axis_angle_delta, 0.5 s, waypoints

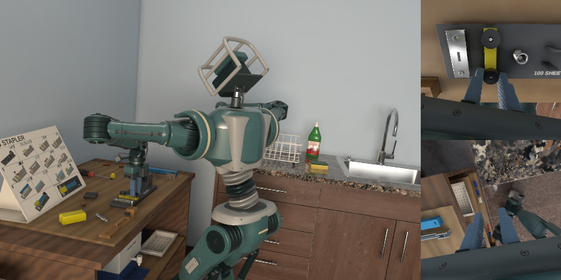R 356 -299 182, 0 0 -100, -86 -50 0, 25. L 304 255 55, -1 0 -100, 29 -96 0, 23. Base. Camera -863 1128 577, 65 -73 -19, -73 -68 9

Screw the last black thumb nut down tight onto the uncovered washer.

right position: 0.0 0.0 0.0
left position: 0.0 0.0 0.0; rotation: -0.01 0.00 -1.00 62.6; gripper: 1.6
base: 0.0 0.0 0.0
